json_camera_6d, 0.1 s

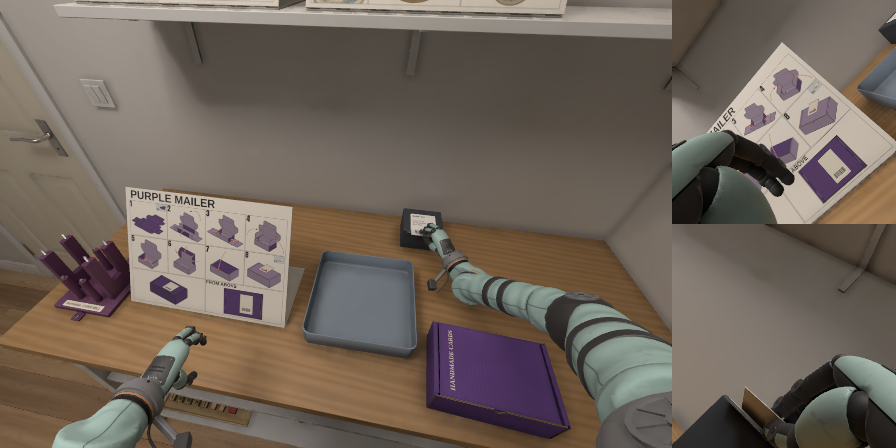R 259 33 855, -25 -14 96, -15 -97 -18, 0, tips 14 39 102, 18 49 107, 4 47 106. L -251 240 523, 1 40 92, -5 92 -40, 42, tips 13 -12 104, 18 -66 105, 4 -66 105. Base. Head -17 40. Camera 1510, 1 -75 -66
{"right": {"position": [0.259, 0.033, 0.855], "rotation": [-0.958, 0.185, -0.219, -0.147, -0.972, -0.182], "gripper": 0.000, "thumb": [0.014, 0.039, 0.102], "index": [0.018, 0.049, 0.107], "middle": [0.004, 0.047, 0.106]}, "left": {"position": [-0.251, 0.240, 0.523], "rotation": [0.999, 0.043, -0.028, -0.050, 0.917, -0.396], "gripper": 0.042, "thumb": [0.013, -0.012, 0.104], "index": [0.018, -0.066, 0.105], "middle": [0.004, -0.066, 0.105]}, "base": [0.000, 0.000, 0.000], "head": [-0.300, 0.701]}

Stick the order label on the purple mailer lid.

{"right": {"position": [0.258, 0.033, 0.855], "rotation": [-0.958, 0.185, -0.219, -0.147, -0.973, -0.178], "gripper": 0.000, "thumb": [0.015, 0.052, 0.096], "index": [0.017, 0.043, 0.105], "middle": [0.004, 0.040, 0.103]}, "left": {"position": [-0.251, 0.240, 0.523], "rotation": [0.999, 0.043, -0.028, -0.050, 0.916, -0.397], "gripper": 0.042, "thumb": [0.013, -0.012, 0.105], "index": [0.018, -0.066, 0.105], "middle": [0.004, -0.067, 0.105]}, "base": [0.000, 0.000, 0.000], "head": [-0.298, 0.701]}
